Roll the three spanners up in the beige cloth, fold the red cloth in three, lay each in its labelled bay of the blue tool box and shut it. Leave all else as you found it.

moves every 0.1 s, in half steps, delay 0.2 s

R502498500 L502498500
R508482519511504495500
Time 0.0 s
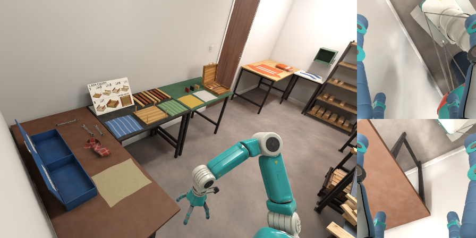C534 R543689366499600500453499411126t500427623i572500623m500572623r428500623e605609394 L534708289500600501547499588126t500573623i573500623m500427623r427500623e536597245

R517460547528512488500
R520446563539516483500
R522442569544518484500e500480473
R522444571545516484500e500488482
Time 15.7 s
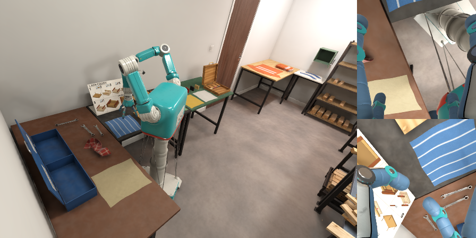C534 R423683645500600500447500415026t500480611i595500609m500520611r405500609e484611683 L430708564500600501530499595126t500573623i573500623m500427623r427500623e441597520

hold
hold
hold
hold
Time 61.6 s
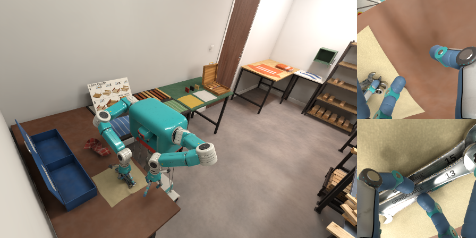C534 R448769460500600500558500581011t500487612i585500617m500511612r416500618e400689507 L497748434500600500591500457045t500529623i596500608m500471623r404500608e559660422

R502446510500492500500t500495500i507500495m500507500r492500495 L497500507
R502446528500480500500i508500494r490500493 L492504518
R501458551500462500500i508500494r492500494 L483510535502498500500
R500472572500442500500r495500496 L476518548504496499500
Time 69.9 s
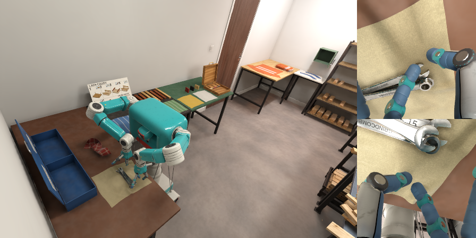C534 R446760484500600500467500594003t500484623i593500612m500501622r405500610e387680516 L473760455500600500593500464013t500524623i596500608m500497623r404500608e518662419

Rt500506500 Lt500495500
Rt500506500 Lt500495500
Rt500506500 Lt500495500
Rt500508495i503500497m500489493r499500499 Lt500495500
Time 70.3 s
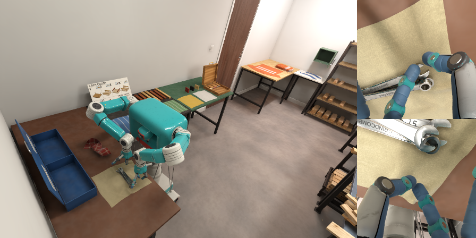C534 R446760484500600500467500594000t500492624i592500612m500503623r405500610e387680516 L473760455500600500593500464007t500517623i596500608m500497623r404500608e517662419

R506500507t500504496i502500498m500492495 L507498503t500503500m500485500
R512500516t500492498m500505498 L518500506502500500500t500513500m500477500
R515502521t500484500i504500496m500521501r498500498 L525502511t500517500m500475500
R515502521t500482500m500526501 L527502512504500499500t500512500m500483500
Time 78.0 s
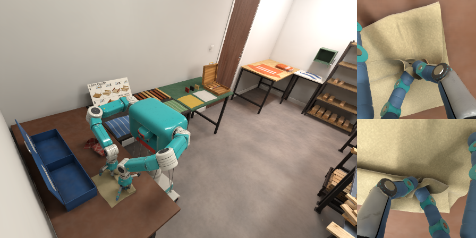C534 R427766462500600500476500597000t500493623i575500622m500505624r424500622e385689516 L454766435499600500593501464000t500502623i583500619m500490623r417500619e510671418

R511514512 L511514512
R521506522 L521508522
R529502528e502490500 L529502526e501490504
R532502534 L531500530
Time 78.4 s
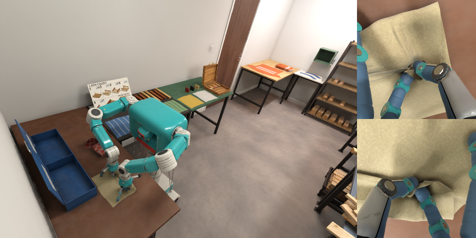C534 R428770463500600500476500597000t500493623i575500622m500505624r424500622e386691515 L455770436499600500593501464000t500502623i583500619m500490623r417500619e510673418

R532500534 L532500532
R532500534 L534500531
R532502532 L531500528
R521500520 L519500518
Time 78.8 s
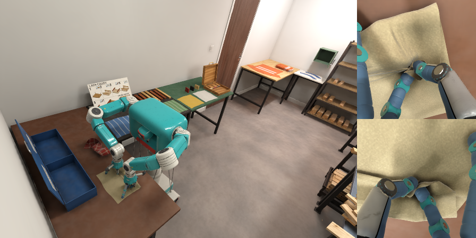C534 R436770470500600500476500597000t500493623i575500622m500505624r424500622e386688515 L462770443499600500593500464000t500502623i583500619m500490623r417500619e511670418

hold
R503502503 L502500502
hold
Rm500463461 Lt500474476m500539463
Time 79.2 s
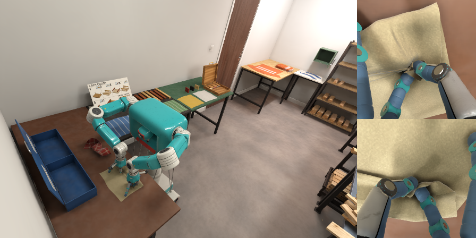C534 R438770473500600500476500597000t500493623i575500622m500505624r424500622e387688515 L464770445500600500593500464000t500502623i583500619m500490623r417500619e512670418

R499500504t500520485i505500497m500473475r495500497 L504498499t500484485i504500497m500529476r496500497
R497498505t500497496i512500494m500500493r486500492 L503496497t500508497i507500495m500503494r493500495
R495496505t500480500i515500491m500522500r485500491 L505494495t500523501i512500491m500482500r488500491
R493494506t500476501i513500491m500526501r488500492 L503494493t500525502m500477502
R495494503m500525503r492500494 L503494493t500521502i507500494m500478503r493500494
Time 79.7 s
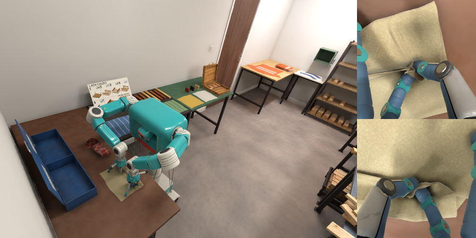C534 R438770473500600500476500597001t500491621i584500618m500505620r416500618e386688515 L464770445500600500593500464001t500507620i586500617m500492620r414500617e513670418

R495494503t500492500i505500496m500517501r494500495 L503492495t500509500i503500497m500489501r497500497
R495492503t500499500i505500496m500511501r496500496 L503492495t500502500i503500497m500497500r497500497
R495492503 L503494495
R497494503m500499500 L503494495
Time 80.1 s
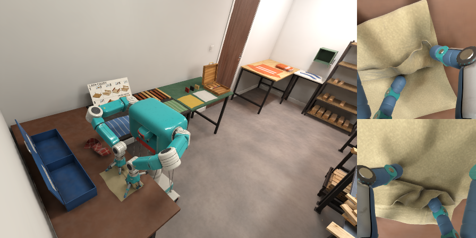C534 R436770474500600500476500597047t500469623i589500614m500529622r406500611e385687516 L465769443500600500593500464046t500530623i594500611m500471623r406500611e514669417

R497492503i503500497m500496500r498500498 L503490495
R494478501i503500497m500495500r498500498 L501478494
R490464500500498500500r498500498 L498464492500502500500
R484458493500486500500 L493460485500510500500
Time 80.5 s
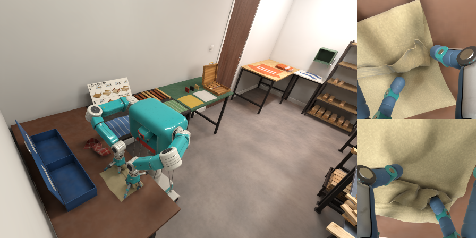C534 R435769474500600500476500597049t500470623i592500612m500533623r407500611e384687517 L465768442500600500593500464046t500530623i596500608m500470623r404500608e515669417

R477462487500472500500r498500498 L483464479500520500500
R466474477500452500500r498500498 L471474474500532500500
R459486472502436500500r498500498 L464486469500544500500e484506502
R456494471502428498500 L460494466500550500500
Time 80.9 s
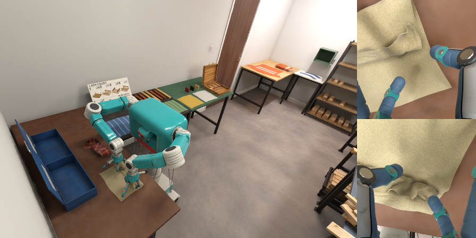C534 R431760472500600500461500592046t500470623i592500613m500530623r409500613e381683520 L463760438499600500589501454046t500530623i596500608m500470623r404500608e518666417

R456494469500426498500 L460494466498550500500
R456494469500426500500 L462494468498550500500
R458496470500430500500 L464494467500548500500
R471508480500448500500 L472510478500536500500
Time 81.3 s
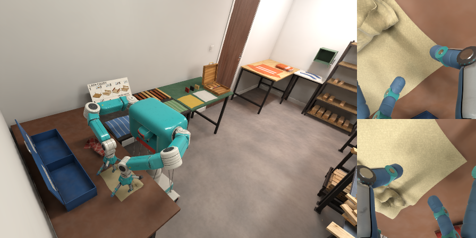C534 R422759466500600501424500565046t500470623i592500613m500530623r410500614e380685521 L455759431500600500570500429046t500530623i596500608m500470623r404500608e515668417

R483520489500470500500 L485522489498520500500
R493516497 L495514495
L500502500500502500500
L500498502
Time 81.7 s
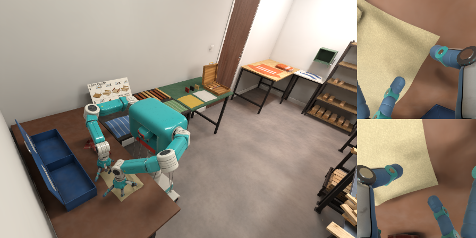C534 R415762461500600501405500530046t500470623i592500613m500530623r410500614e379689521 L449762426500600500548500412046t500530623i596500608m500470623r404500608e511674417

hold
R500500500 L500500502
R500516500 L500514502500498500500
R498532502500502500500 L498530502500496500500e486516501
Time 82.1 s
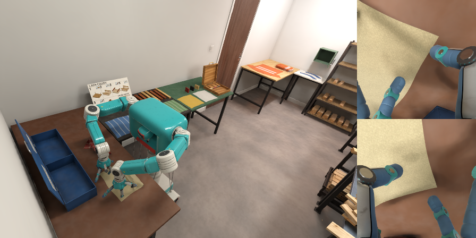C534 R415762461500600501405500530046t500470623i592500613m500530623r410500614e379689521 L449762426500600500548500412046t500530623i596500608m500470623r404500608e511674417

R499532504 L498534500500496500500e486516501
R498526502 L498528500500496500500
R500520502 L500520502
R500518502 L503516503
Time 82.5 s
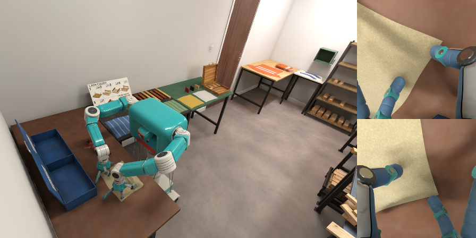C534 R414768461500600501405500531046t500470623i592500613m500530623r410500614e379692520 L448768426501600500550500413046t500530623i596500608m500470623r404500608e509677417

L500506502
R500506502
L500504500500500500500
Lm500499501
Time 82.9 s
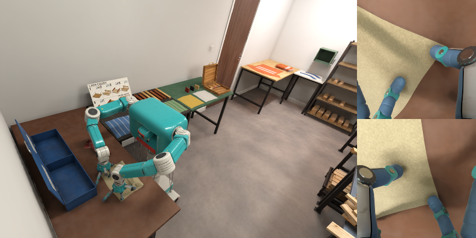C534 R414771461500600500405500531046t500470623i592500613m500530623r410500614e380694520 L448771426500600500551500414046t500530623i596500608m500471623r404500608e508679417

Rt500503500i505500496m500497500r494500495 Lt500496500m500503501
R502506500t500504500m500496500 L500504502
R504506499 L499504504t500496500m500504500
R504506499t500504501m500496501r497500497 L499504504t500496500m500504500
R504506501t500504501m500496501 L499504504500500500500t500496500m500504500
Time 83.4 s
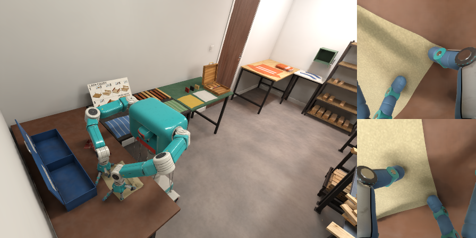C534 R415771461500600500405500531041t500473623i595500610m500528623r406500611e380694520 L448771426500600500551500414041t500526623i596500608m500473623r404500608e508679417

R504506501t500504501 L499504504t500496501
R504506499t500505500m500495500 L499504504t500496501m500503501
R504506499t500505500m500495500 L499504504t500496501m500503501
R504506501t500505500m500495500 L499504504t500495500m500504500
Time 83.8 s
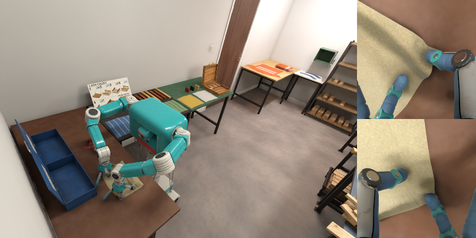C534 R416771460500600500405500531033t500478623i596500609m500524623r407500611e380694519 L447771427500600500551500414032t500522623i596500608m500476623r404500608e507679417

R502506502t500505500m500496500 L499506506t500495500m500504500
R502506502t500505500m500496500 L497506507t500495500m500504500
R502506502t500504500m500496500 Lt500496500m500504500
R502506500t500504500m500496500 L499504504t500496501m500503501
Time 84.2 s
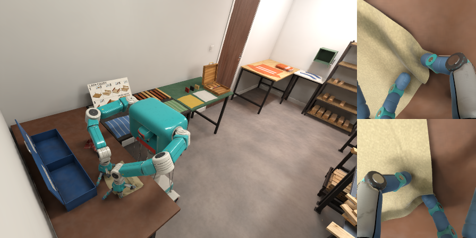C534 R417771460501600500405501531020t500484623i596500609m500518623r407500611e381694519 L446771428500600500551500414020t500514623i596500608m500481622r404500608e506679417

R502506500t500504500 L499504506t500497501m500503501
R502506502t500504501m500497501 L499504506t500496501m500504501
R502506502t500504501m500497501 L499504506t500496500m500504500
R502506502t500499501m500496501 L499506504t500496500m500504500
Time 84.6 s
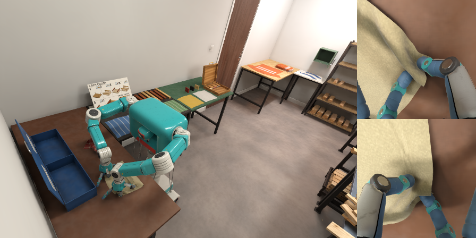C534 R418771460501600500405501531012t500488623i596500609m500514622r407500611e382695518 L446771429500600500551500414011t500509623i596500608m500485623r404500608e506679418

R500506502t500497500m500496500 Lt500496500m500504500
R500506502t500497500m500495500 L500504502t500497501m500504501
Rm500496500 Lt500497501m500504501
Rm500497501 Lt500496500m500499500
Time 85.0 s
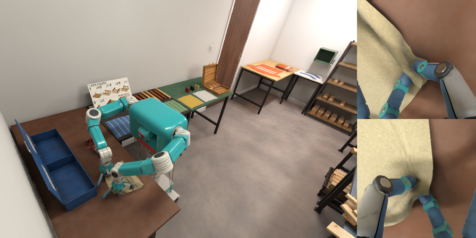C534 R418771460500600500405500531006t500489623i596500609m500509623r407500611e382694518 L445771430500600500551500414001t500503622i596500608m500489623r404500608e505679418

Rm500497501 Lt500494496i499500501m500509495r501500501
Rm500496503 Lt500482487i496500503m500526482r504500503
Rm500496503 Lt500474478i495500504m500538468r505500504
R502506502500500500500t500501500m500497501 Lt500472475i495500504m500539463r505500504
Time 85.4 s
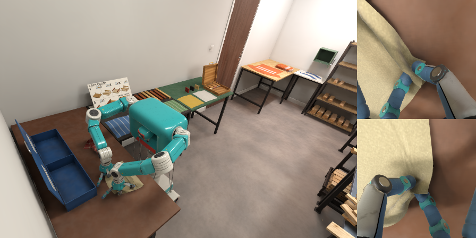C534 R418771460500600500405500531000t500489622i596500609m500503622r407500611e382695518 L445771430500600500551500414000t500501623i596500609m500489623r404500609e505679418

Rt500515492i499500501m500484485r498500499 Li495500504r505500504
Rt500526482i496500503m500471468r501500501 Li495500504r505500504
Rt500531476i494500505m500465457r504500503 Li494500504r506500504
Rt500529478i495500504m500464459r506500504 Li494500504r506500504
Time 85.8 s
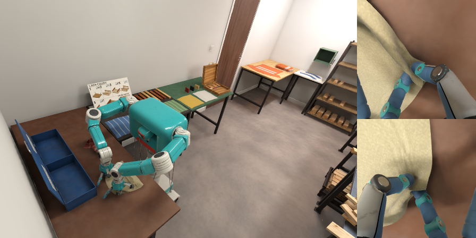C534 R418771459500600500405500531000t500488623i595500609m500501624r406500611e382694518 L445771430500600500551500414000t500501622i590500613m500490623r410500613e505679418

Ri495500504r505500504 Li494500504r506500504
R501498504i495500504r506500504 L504496501i494500503r506500503
R504486507i494500504r506500504 L507484503i494500503r506500503
R509470510i496500503 L510468510i494500503r506500503
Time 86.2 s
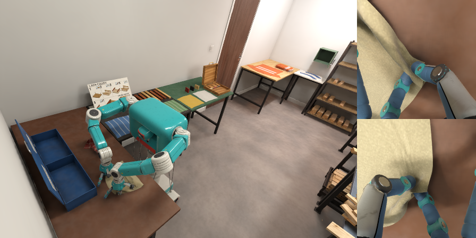C534 R419771459500600500405500531000t500489622i589500615m500502623r412500615e382694518 L445771430500600500551500414000t500501622i583500618m500490623r417500618e505679418

R513456513r504500503 L519456518i495500502r505500502e515466503
R521454520i498500501r504500502 L526454523m500538464e521460503
R526456525i499500500r502500501 L531456528i498500501r502500501
R532460532r500500499e499466504 L537460537e515482503
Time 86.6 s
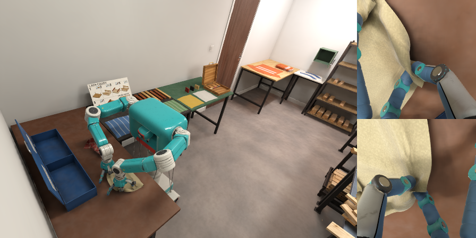C534 R421763463500600500405500531000t500490622i584500618m500502623r418500619e381689519 L449763433500600500551500414000t500501623i576500621m500491622r424500621e509672418

R540466540i498500501r501500500 L542466542e527468502
R545478545i495500503r503500501 L547478545e524468505
R546488547r505500502 L547488547
R545498545 L547498545
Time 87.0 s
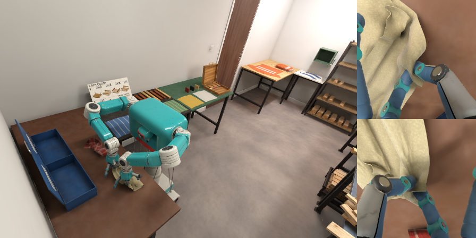C534 R428757469500600500405500531000t500490622i583500619m500502623r420500620e381684520 L457757440500600500551500414000t500501622i575500622m500491622r425500622e514667418

R545508543 L545508543
R542516540 L542514542
R537518537 L537518537
R532522534 L532522532e490504500
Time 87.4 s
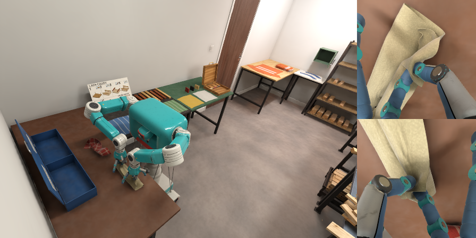C534 R438758479500600500405500531000t500490622i578500621m500502623r424500621e382682519 L466757450500600500551500414000t500501622i575500622m500491622r425500622e517664419

R529524530 L529524530502500500500
R529524526 L527524529
R527524527 L527524527
R519516520 L521516520
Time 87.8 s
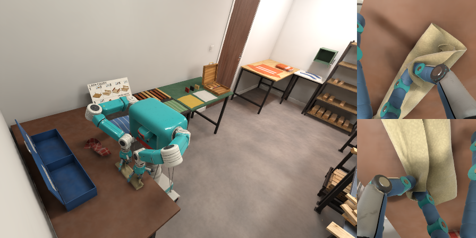C534 R445763486500600500405500531000t500490622i578500621m500502623r424500621e384684517 L473763457500600500551500414000t500501623i575500622m500491622r425500622e516665419

R509506510
L503500503
hold
hold
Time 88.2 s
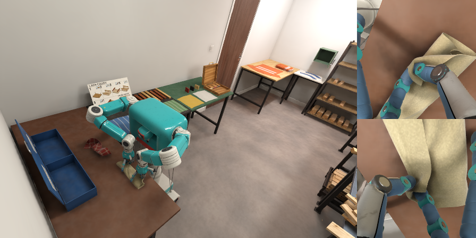C534 R448766489500600501405500531000t500490622i578500621m500502623r424500621e386687515 L476766460500600500551500414000t500501623i575500622m500491622r425500622e514668418

hold
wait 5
R501496504m500464460 L504496499
R501496506t500521485i503500498m500471471r497500499 L506496499t500481483i504500498m500531474r496500498
R499496506t500502496i509500494m500496491r490500495 L508496500t500503495i511500494m500508492r489500494
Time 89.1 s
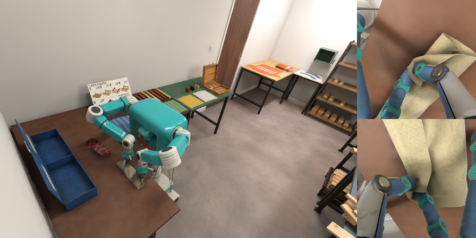C534 R448766489500600501405500531000t500490622i578500621m500502623r424500621e386687516 L476766460500600500551500414000t500501623i575500622m500491622r425500622e514668418

R500496508t500485501i516500489m500522500r485500491 L508496500t500524500i516500491m500484500r484500491
R498496509t500480502m500528501r486500491 L508496498t500523501i513500492m500477502r487500492
R500496508t500481502i510500492m500528503r489500492 L508496498t500524502i511500492m500476503r489500492
R499496506t500492501m500515502r493500494 L506496501t500511501i505500496m500488502r495500496
